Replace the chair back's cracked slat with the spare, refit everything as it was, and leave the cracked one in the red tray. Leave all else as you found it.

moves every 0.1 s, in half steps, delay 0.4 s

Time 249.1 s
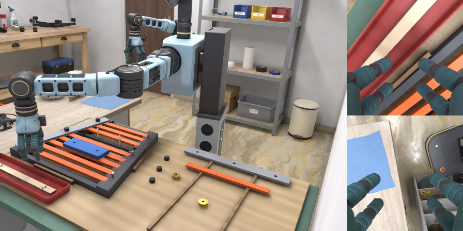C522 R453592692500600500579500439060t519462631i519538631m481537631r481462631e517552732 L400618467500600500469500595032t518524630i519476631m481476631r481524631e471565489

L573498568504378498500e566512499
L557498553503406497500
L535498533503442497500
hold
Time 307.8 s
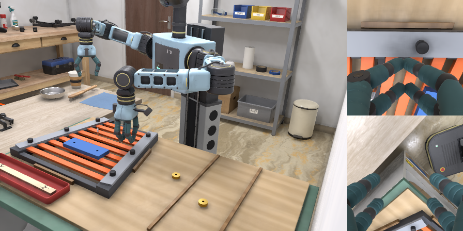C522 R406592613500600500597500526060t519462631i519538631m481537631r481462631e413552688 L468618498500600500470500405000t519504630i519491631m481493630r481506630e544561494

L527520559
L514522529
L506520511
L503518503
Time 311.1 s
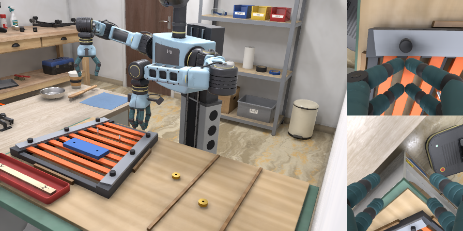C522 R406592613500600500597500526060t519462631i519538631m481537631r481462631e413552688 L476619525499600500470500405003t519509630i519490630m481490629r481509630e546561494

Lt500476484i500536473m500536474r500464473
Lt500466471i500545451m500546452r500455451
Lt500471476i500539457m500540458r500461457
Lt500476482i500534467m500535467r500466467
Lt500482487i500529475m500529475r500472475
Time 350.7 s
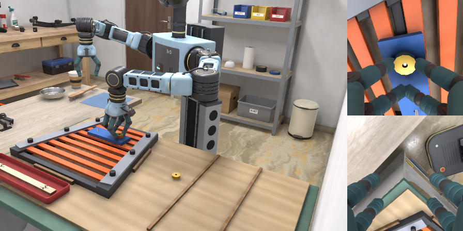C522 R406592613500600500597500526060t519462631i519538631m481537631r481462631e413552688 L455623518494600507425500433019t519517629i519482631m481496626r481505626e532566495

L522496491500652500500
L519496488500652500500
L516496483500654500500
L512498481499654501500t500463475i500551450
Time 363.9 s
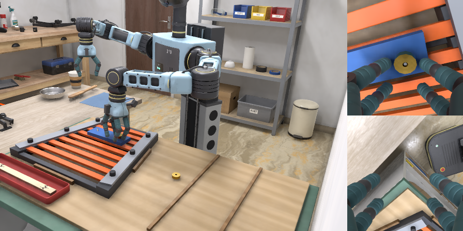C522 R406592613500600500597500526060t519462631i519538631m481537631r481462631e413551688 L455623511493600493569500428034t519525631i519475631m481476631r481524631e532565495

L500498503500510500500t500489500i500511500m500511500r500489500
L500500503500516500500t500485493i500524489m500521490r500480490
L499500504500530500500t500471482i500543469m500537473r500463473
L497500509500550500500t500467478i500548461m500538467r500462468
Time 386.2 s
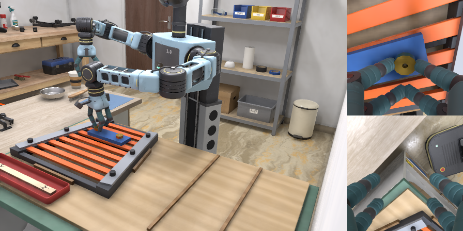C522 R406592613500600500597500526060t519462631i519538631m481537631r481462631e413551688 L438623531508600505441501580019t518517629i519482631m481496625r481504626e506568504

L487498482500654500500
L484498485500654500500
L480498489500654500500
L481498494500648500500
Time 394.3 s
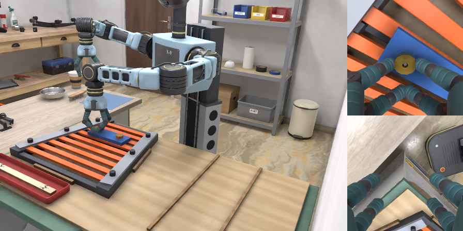C522 R406592613500600500597500526060t519462631i519538631m481537631r481462631e413552688 L434623524500600490600500501020t519518629i519482631m481496625r481505626e506565504

L501496501500496500500t500479490i501533480m500522484r500477484
L501496501500490500500t500501500i500501500m500499500r500499500
L504496501500476500500t500502500i500498500m500498500r500502500
L509496503500456500500t500503500i500496500m500497500r500504500
L513496504500428500500t500504500i500495500m500491502r500511502
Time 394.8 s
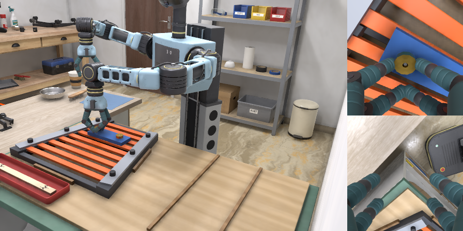C522 R406592613500600500597500526060t519462631i519538631m481537631r481462631e413552688 L434623524500600490600500498020t519518629i519482631m481496625r481505626e506565504

L517494505501394501500t500506501i500494500m500487503r500513503
L519496509501370501500t499505501i500496500m500486504r500513504
L519496512500356500500t499500501i500498500m500490503r500510503
L516498515500350500500m500493502r500507502
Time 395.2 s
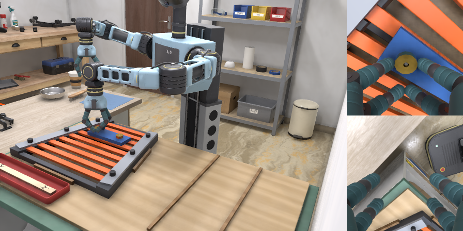C522 R406592613500600500597500526060t519462631i519538631m481537631r481462631e413552688 L435623524501600490599500514027t519522630i519479631m481492626r481508627e506565504

L513498518500348500500t500498500
L509500520500348500500
L505500521500348500500
L499500521500348500500r500501500e500500500
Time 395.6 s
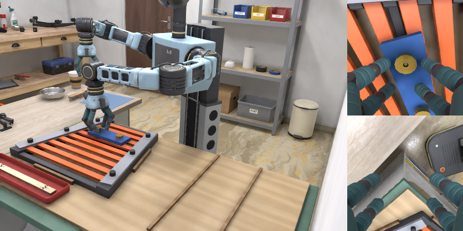C522 R406592613500600500597500526060t519462631i519538631m481537631r481462631e413552688 L437622526507600494565500576035t518526631i519475631m481478630r481522630e506566504

L495498520500348500500
L491498519500348500500
L488498516500348500500
L485500510501348501500
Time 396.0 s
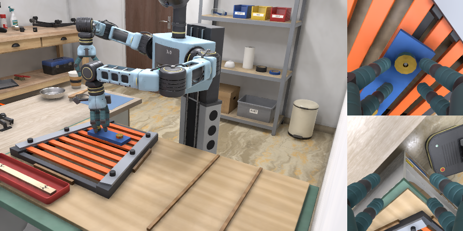C522 R406592613500600500597500526060t519462631i519538631m481537631r481462631e413552688 L438622529509600501485500599034t519525631i519475631m481476631r481524631e506567504

L483500506501348501500
L482498502501348501500
L482498499500348500500
L483498495500348500500
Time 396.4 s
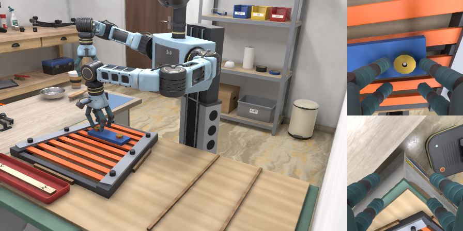C522 R406592613500600500597500526060t519462631i519538631m481537631r481462631e413552688 L436622532505600508415500553034t519525631i519475631m481476631r481525631e506567504

L484498491500348500500
L487498488500348500500
L490500485501348501500
L494500480501348501500
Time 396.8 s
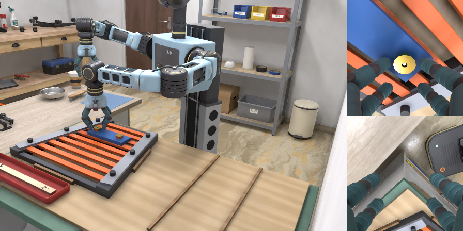C522 R406592613500600500597500526060t519462631i519538631m481537631r481462631e413552688 L432622532496600508409500460034t519525631i519475631m481476631r481525631e507568503

L498502479500348500500
L504502479500348500500
L508502480500348500500
L509502484499374501500
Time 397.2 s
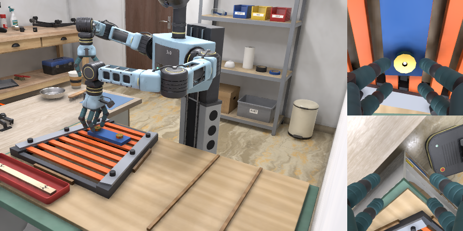C522 R406592613500600500597500526060t519462631i519538631m481537631r481462631e413552688 L430622530491600504461500408034t519525631i519475631m481476631r481525631e507568503

L507502490499420501500
hold
hold
L503498500500496500500
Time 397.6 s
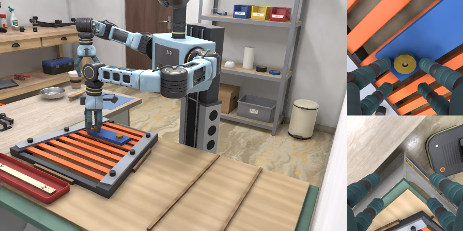C522 R406592613500600500597500526060t519462631i519538631m481537631r481462631e413552688 L430623526492600496544500410034t519525631i519475631m481476631r481525631e507568503

hold
hold
L503500500500502500500t500495500i500506500m500505500r500494500
L501500501500506500500t500489500i500512500m500511500r500488500
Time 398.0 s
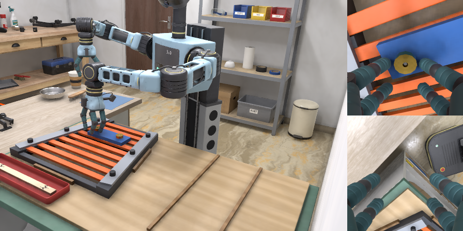C522 R406592613500600500597500526060t519462631i519538631m481537631r481462631e413552688 L431623525493600493565500424034t519525631i519475631m481476631r481525631e507568503

L501500501500510500500t500489500i500512500m500511500r500488500
L500498503500516500500t500497499i500506498m500505499r500494498
L500500506500530500500t500481490i500530484m500526486r500474485e500492500
L499500507500550500500t500467478i500548462m500541466r500459465
L499498513500584500500t500461472i500552450m500543456r500458456
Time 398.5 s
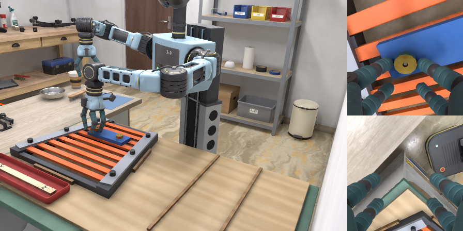C522 R406592613500600500597500526060t519462631i519538631m481537631r481462631e413552688 L431623525493600494565500424026t519521631i519479631m481479631r481521631e507568503

L499496516500616500500t500463474i500551451m500537463r500464464
L501496520500638500500t500461473i500553448m500538461r500463462
L504496523500646500500
L509496522500650500500
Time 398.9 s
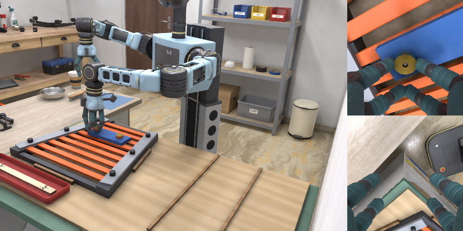C522 R406592613500600500597500526060t519462631i519538631m481537631r481462631e413552688 L430623526492600495552500415021t519518630i519482631m481495626r481505625e507567503

L515496519500652500500
L517496516500652500500
L520496514500652500500
L523498508500652500500
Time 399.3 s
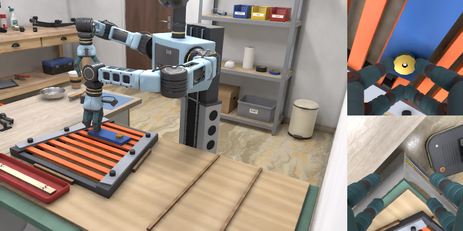C522 R406592613500600500597500526060t519462631i519538631m481537631r481462631e413552688 L430623529491600502484500401020t519517629i519482631m481495625r481504625e507568503

L524498503499654501500
L524498498499654501500
L525496494499652501500
L522496488500652500500
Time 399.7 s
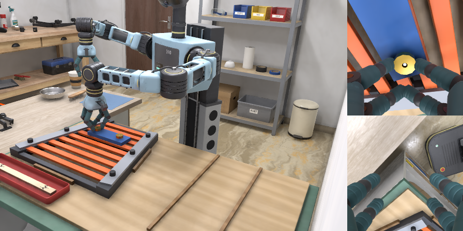C522 R406592613500600500597500526060t519462631i519538631m481537631r481462631e413552688 L432623532495600508415500448020t519517629i519482631m481495625r481504625e507569503

L519496485500652500500
L515496481500654500500e494488503
L512498478500654500500
L508498477500652500500
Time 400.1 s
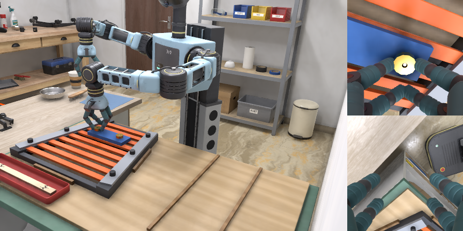C522 R406592613500600500597500526060t519462631i519538631m481537631r481462631e413552688 L435623533503600509405500531020t519517629i519482631m481495626r481504625e507569504

L502496477500652500500
L496496477501652501500
L492496479501652501500
L488498481501652501500
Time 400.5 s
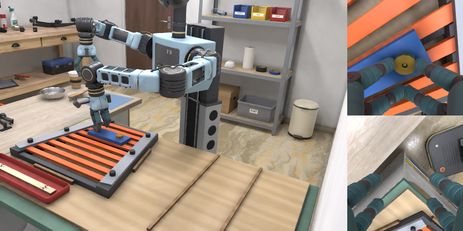C522 R406592613500600500597500526060t519462631i519538631m481537631r481462631e413552688 L438623530509600504463500593020t519517629i519482631m481495625r481504625e506568504

L484498485499652501500
L483496489499654501500
L481496494500646500500
L486496498500606500500
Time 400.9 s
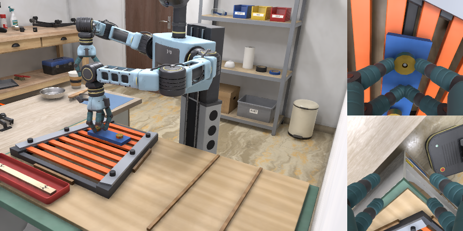C522 R406592613500600500597500526060t519462631i519538631m481537631r481462631e413552688 L438623526509600496546500589020t519517629i519482631m481495626r481504625e506567504

hold
hold
hold
Lt500462474i500552447
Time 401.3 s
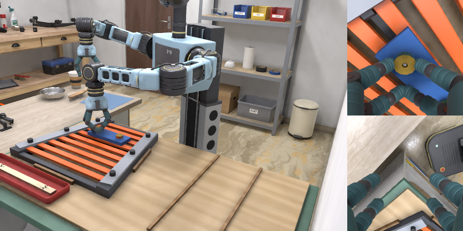C522 R406592613500600500597500526060t519462631i519538631m481537631r481462631e413552688 L435623524502600490597500523020t519517629i519482631m481495626r481504625e506566504

hold
L501496501500496500500t500478490i500535480m500523484r500477484
L501496501500492500500t499500500i500499500m500499500r500499500
L504496501500476500500t500502500i500498500m500498500r500502500
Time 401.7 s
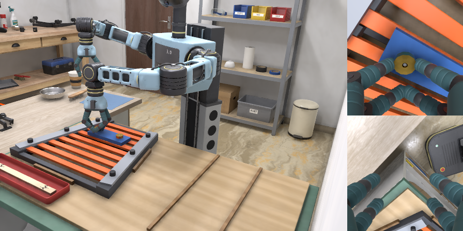C522 R406592613500600500597500526060t519462631i519538631m481537631r481462631e413552688 L434623524500600490600500498020t519517629i519482631m481495626r481504625e507566504

L507496501500456500500t500503500i500496500m500496500r500504500
L511496502500426500500t500503500i500496500m500497500r500504500
L517494505501394501500
L519496509501370501500t500501499e496496502
L519498512500356500500t500500499m500493502r500507502e494496503
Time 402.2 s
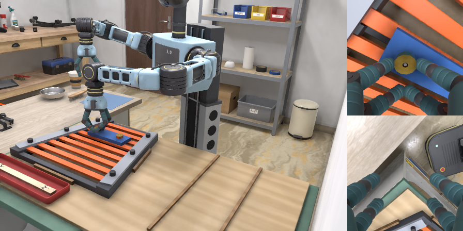C522 R406592613500600500597500526060t519462631i519538631m481537631r481462631e413552688 L434623524500599490600500502024t518520630i519480631m481492626r481505626e506566504

L516498515501350499500t500500501i500499500m500490503r500511504e494500503
L513498518500348500500t500501501m500489503r500512504e499504501
L508498521500348500500m500491503r500510504e499510501
L505498521500348500500t500502501m500494502r500507502e500508500
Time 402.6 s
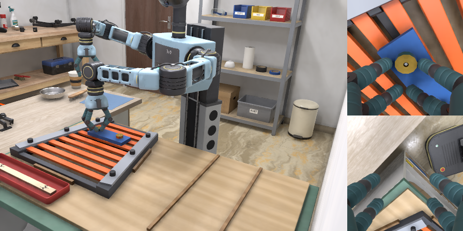C522 R406592613500600500597500526060t519462631i519538631m481537631r481462631e413552688 L436622525504600492586500552031t519523630i519476631m481490626r481509626e506566504

L501500523500348500500m500496501
L495500520500348500500m500497501
L491498519500348500500
L489498514500348500500r500501500
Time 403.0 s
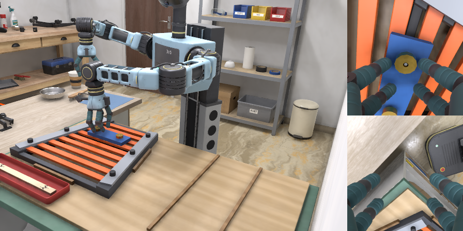C522 R406592613500600500597500526060t519462631i519538631m481537631r481462631e413552688 L438622528509600498517500599032t519524630i519475631m481480630r481520630e506566504

L485498510500348500500
L483500506500348500500
L482500502501348501500
L482500499501348501500
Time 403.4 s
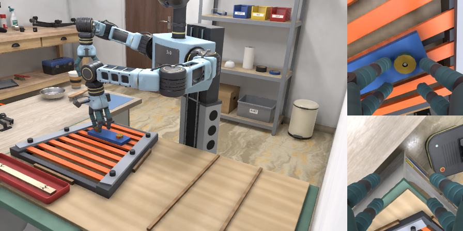C522 R406592613500600500597500526060t519462631i519538631m481537631r481462631e413552688 L437622531507600506436500577034t519525631i519475631m481476631r481524631e506567504

L483498495501350501500
L484498491500350500500
L487498488500348500500
L490498485500348500500
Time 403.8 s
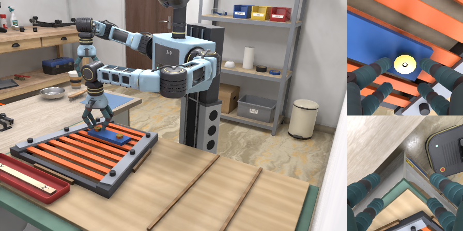C522 R406592613500600500597500526060t519462631i519538631m481537631r481462631e413552688 L434622532500600509400500502034t519525631i519475631m481475631r481525631e507568504

L494500480500348500500
L498502479500348500500
L504502479500348500500e494494503
L508504480499348501500e494496503
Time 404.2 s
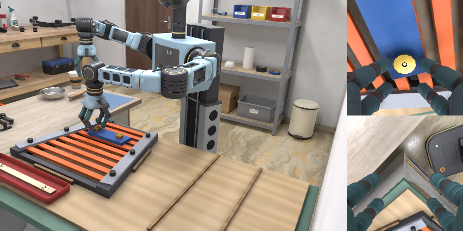C522 R406592613500600500597500526060t519462631i519538631m481537631r481462631e413552688 L431622531493600506433500425034t519525631i519475631m481475631r481525631e507568503

L509502484499374501500e494496503
L507502490499420501500e494500503
L504500496501462501500e500498500
hold
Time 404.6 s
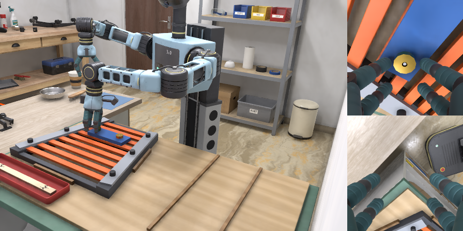C522 R406592613500600500597500526060t519462631i519538631m481537631r481462631e413552688 L430623528491600499514500401034t519525631i519475631m481475631r481525631e507568503

hold
hold
L501498501500502500500t500494500i500506500m500506500r500495500
L501498501499504499500t500488500i500512500m500512500r500489500
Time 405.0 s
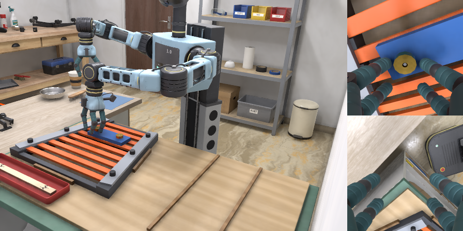C522 R406592613500600500597500526060t519462631i519538631m481537631r481462631e413551688 L431623525493600494564500423034t519525631i519475631m481475631r481525631e507567503

L501498501499510499500t500488500i500512500m500512500r500489500
L502498504500516500500t500493497i500512496m500511496r500490497
L500498506500530500500t500477487i500536479m500531481r500470482
L499500507500548500500t500464475i500550456m500543461r500457462
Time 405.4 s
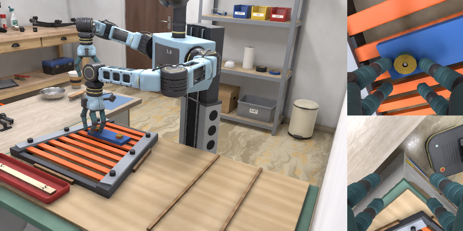C522 R406592613500600500597500526060t519462631i519538631m481537631r481462631e413552688 L431623525493600494564500423025t519521631i519479631m481479631r481521631e507567503

L498498511500582500500t500462473i500551451m500538461r500461462
L499496516500614500500t500462473i500551450m500536464
L501496520500636500500
L505496521500646500500t500463474
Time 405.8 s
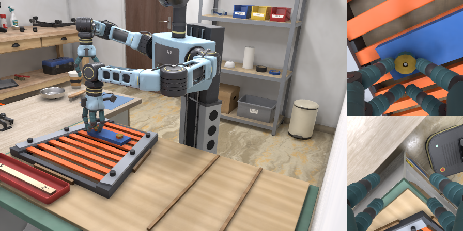C522 R406592613500600500597500526060t519462631i519538631m481537631r481462631e413552688 L430623526492600495555500417021t518519630i519481631m481495626r481506626e507567503

L511496521500650500500
L513496518500650500500
L517496516500650500500
L520496514499650501500
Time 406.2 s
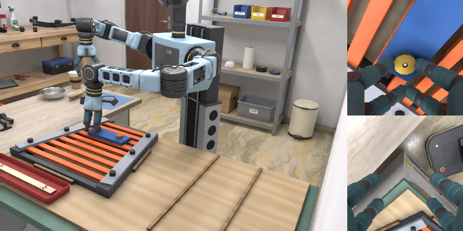C522 R406592613500600500597500526060t519462631i519538631m481537631r481462631e413552688 L430623529491600501495500400020t519518630i519482631m481496625r481505625e507567503

L522496509499650501500
L524496503499650501500
L523496499500650500500
L524496495500650500500
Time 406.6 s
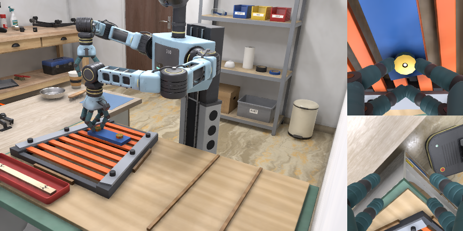C522 R406592613500600500597500526060t519462631i519538631m481537631r481462631e413552688 L432623532495600508416500446020t519518630i519482631m481496625r481505625e507568503

L521496489500650500500
L519496485500650500500
L516496483500652500500e494488503
L512496481499652501500
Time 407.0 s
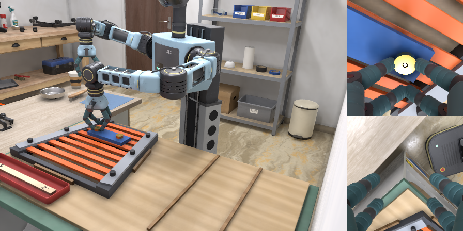C522 R406592613500600500597500526060t519462631i519538631m481537631r481462631e413552688 L435623533502600509402500518020t519518630i519482631m481496625r481505625e507569504

L506496479500650503500t500463475i500551449
L504496479501650501500
L498496479500650500500
L494496480500644500500
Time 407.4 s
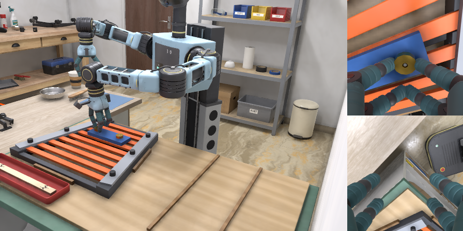C522 R406592613500600500597500526060t519462631i519538631m481537631r481462631e413552688 L438623531509599505449500586020t519518630i519482631m481496625r481505625e506568504

L494496486500604500500
hold
hold
hold
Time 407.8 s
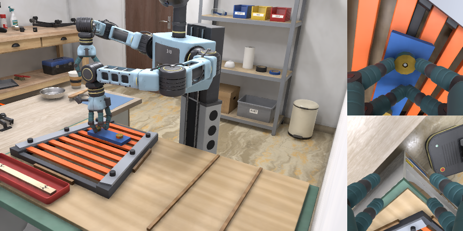C522 R406592613500600500597500526060t519462631i519538631m481537631r481462631e413551688 L438623527509599496540500592020t519518630i519482631m481496625r481505625e506567504

L501496501501502501500
hold
hold
L501498501t500479490i500534480m500521485r500478485
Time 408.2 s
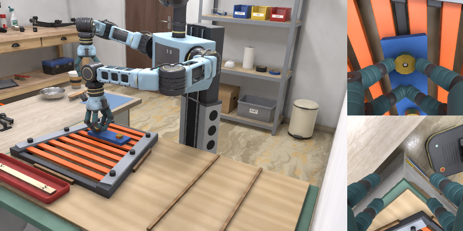C522 R406592613500600500597500526060t519462631i519538631m481537631r481462631e413551688 L438623526508599494562500579020t519518630i519482631m481496625r481505625e506566504

Lt500501500i500501500m500501500r500501500
Lt500502500i500498500m500498500r500502500
Lt500504500i500496500m500496500r500504500
L501496501t500510500i500489499m500485502r500513502
L503492500t500525501i500476499m500470505r500528505
L503476500t500533501i500468499m500458505r500540505
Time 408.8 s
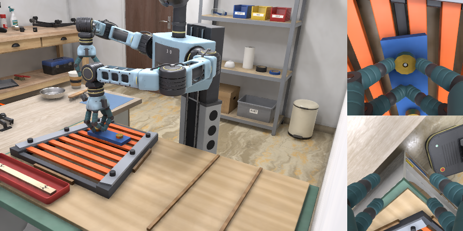C522 R406592613500600500597500526060t519462631i519538631m481537631r481462631e413551688 L438623526508600494562500579021t519519630i519481631m481496625r481506626e506566504

L503456500499496501500t499533501i500463500m500453504r500546504
L507424498499474504500t499523500m500465501r500535501
L518398495497446506500m500479499r500521499
L548388490499422507500m500491498r500509498
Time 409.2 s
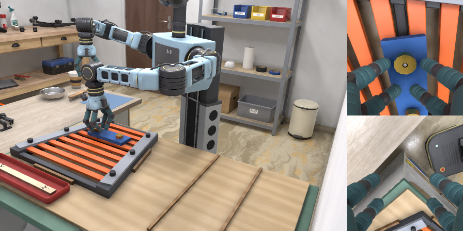C522 R406592613500600500597500526060t519462631i519538631m481537631r481462631e413551688 L438623526508600494562500579044t519531631i519471631m481483628r481518628e506566504

L580394485497408509500
L615420477499400507500e603468460
L639446472499396507500
L655464470502394507500
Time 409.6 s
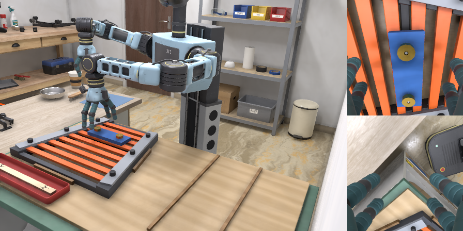C522 R406592613500600500597500526060t519462631i519538631m481537631r481462631e413551688 L438613525507600494552501586112t518565632i519436631m481438632r481562632e507562503

L658472470502394507500
L660474470502394504500
L653476471503398503500
L631480478504414501500
